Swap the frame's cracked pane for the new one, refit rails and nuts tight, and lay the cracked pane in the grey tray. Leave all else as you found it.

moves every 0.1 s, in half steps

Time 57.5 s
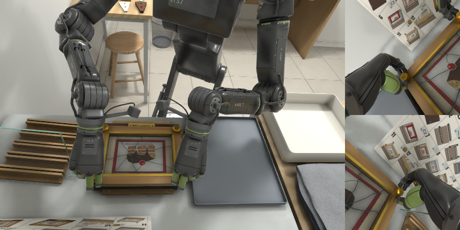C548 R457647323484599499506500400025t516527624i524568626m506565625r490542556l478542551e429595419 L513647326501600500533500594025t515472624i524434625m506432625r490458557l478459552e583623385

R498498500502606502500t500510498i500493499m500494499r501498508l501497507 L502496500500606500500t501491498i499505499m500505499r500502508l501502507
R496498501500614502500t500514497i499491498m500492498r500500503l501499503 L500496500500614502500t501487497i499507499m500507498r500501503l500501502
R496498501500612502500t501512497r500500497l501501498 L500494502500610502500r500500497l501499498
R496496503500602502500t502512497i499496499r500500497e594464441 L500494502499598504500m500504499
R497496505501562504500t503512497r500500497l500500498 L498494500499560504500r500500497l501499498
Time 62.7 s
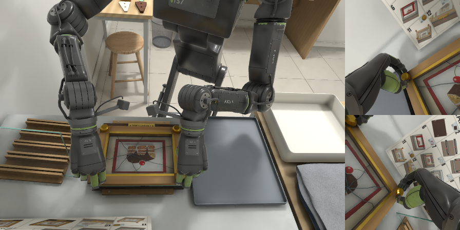C548 R456647323484599493540500408018t516530624i523563625m506562625r490542556l478542551e425589419 L513646326500600500498500600017t515469624i524436625m506437624r490458556l478458551e575625388

hold
R500498502498502500500t497509498i500496499m500496499 L498498502t502491497i499505498m500502499r500499500
R500502502500510500500t499504499i500498499m500498499 L498504502498508500500t501496499i500502499m500501499
R500500502500540500500t500499500i500501500m500501500e524532497 L498502502500540500500t500501500i500499500m500499500r500501500
R500500502502572500500t501497500i500503500m500503500e544548493 L500500502500574500500t500503500i500497500m500497500r500501500
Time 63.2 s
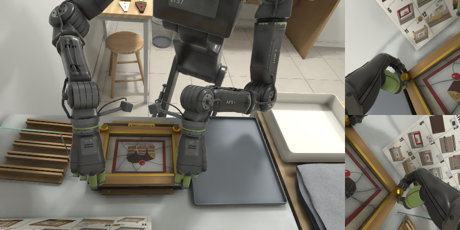C548 R457647323484599495527499404019t515529624i524563625m506563625r490542556l478542551e427592419 L513647326500600500511500599018t515470624i524436625m506437624r490458556l478458551e578625387

R498500500502592500500t500504500i500499500m500498500r500498510l501497509 L500498502500592500500t500497500i500501500m501500501r500502510l501503509
R498498500500606502500t500509498i499495499m500495499r500498508l501497507 L502496502500606500500t501492499i500504500m501502500r500501508l501503507
R500496500500614502500t501513497i499493499m500493498r500500502l501499502 L502496502500612500500t501489498i499505499m500505499r500499502l500500502
R500496500500612502500r500500497 L502496500500610500500t500489497i499504499m500505498r500500497l501499498
R500496502502594502500r500500497e588460442 L500496500500594502500r500500497l501499498
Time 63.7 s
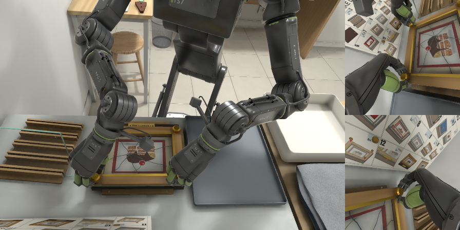C548 R456647323488599511435500424017t514530624i524563625m506560625r490541561l479540555e447597409 L513647326501600500588499547017t517469624i523437625m506436625r490459561l479460555e595614377

R501496504500550502500t503512497r500500497l500501498 L500496500498552502500t498489497i500505499m500506498r500499497l501499498
R500496502500500502500l500501498e499484494 L500496500498500502500r500499497l500500498
R500496502500448500500r500501497l500501498e447502521 L500498502500448500500l500500498
R500498502500412500500 L500500502502412500500i499504499r500499497l500500498
R501500504500392500500l500501498 L500500502500394500500e465548540
